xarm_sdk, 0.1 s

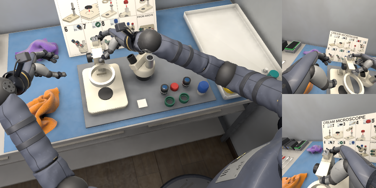R 707 18 992, 32 68 -66, 90 -43 0, 79, tips 15 1 125, 24 95 125, 6 95 125, -10 43 56, -22 42 51. L 688 184 1046, -9 -74 -67, -99 13 0, 56, tips 15 -12 124, 24 -82 125, 7 -82 125, -10 -40 66, -21 -39 59. Base. Camera 158 287 1671, 39 -34 -86, -63 -78 2
right.set_servo_cartesian([707.3, 18.3, 991.6, -179.7, -48.8, 64.2])
right.set_gripper_position(695)
right.move_thumb(15.2, 1.1, 124.6)
right.move_index(23.5, 94.6, 125.4)
right.move_middle(6.3, 94.8, 125.4)
right.move_ring(-10.4, 43.3, 56.0)
right.move_little(-22.1, 42.0, 50.9)
left.set_servo_cartesian([687.8, 184.0, 1046.3, -179.9, -48.3, -97.3])
left.set_gripper_position(492)
left.move_thumb(14.9, -11.8, 124.4)
left.move_index(23.8, -82.5, 125.3)
left.move_middle(6.8, -82.3, 125.3)
left.move_ring(-9.8, -40.4, 65.7)
left.move_little(-21.5, -39.1, 59.5)
base.move(0.0, 0.0, 0.0)

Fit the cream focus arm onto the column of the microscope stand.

right.set_servo_cartesian([706.2, 18.1, 987.4, -179.6, -48.9, 64.1])
right.set_gripper_position(564)
right.move_thumb(19.9, 46.0, 117.8)
right.move_index(22.6, 70.3, 125.5)
right.move_middle(6.1, 71.5, 122.5)
right.move_ring(-10.7, 42.8, 55.7)
right.move_little(-21.5, 41.6, 51.2)
left.set_servo_cartesian([687.3, 183.9, 1046.9, -179.9, -48.3, -97.4])
left.set_gripper_position(496)
left.move_thumb(15.0, -11.4, 124.4)
left.move_index(23.8, -82.3, 125.8)
left.move_middle(6.8, -82.4, 125.4)
left.move_ring(-10.1, -40.5, 65.9)
left.move_little(-21.4, -38.9, 60.0)
